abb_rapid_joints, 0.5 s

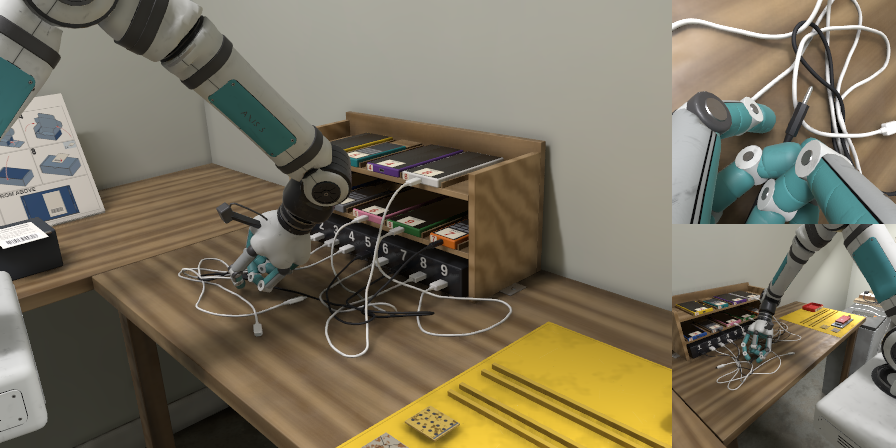R joints 0 34 105 38 68 -37, 510 145 15, -30 57 -76, 95 28 -15, 23, tips 0 -23 146, -21 7 90, 12 16 146, 15 2 114, 10 -7 116. Torso joints 549. Base. Camera 165 -793 459, 45 83 -34, 86 -50 -7
MoveAbsJ [0.0,33.6,105.3,38.4,67.8,-37.1], vmax, fine, tool0;
g_MoveTo 22.9;
Set_thumb [0.0,-23.3,145.6];
Set_index [-21.3,6.7,90.1];
Set_middle [11.7,16.3,146.1];
Set_ring [14.8,2.0,113.9];
Set_little [9.7,-7.2,115.7];
Set_torso [548.5];
Set_base [0.0,0.0,0.0];

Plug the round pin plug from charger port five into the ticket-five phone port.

g_MoveTo 17.1;
Set_thumb [0.0,-17.8,145.3];
Set_index [-20.1,6.6,93.2];
Set_middle [10.7,14.3,146.1];
Set_ring [13.9,-1.8,110.6];
Set_little [11.7,-3.2,111.7];
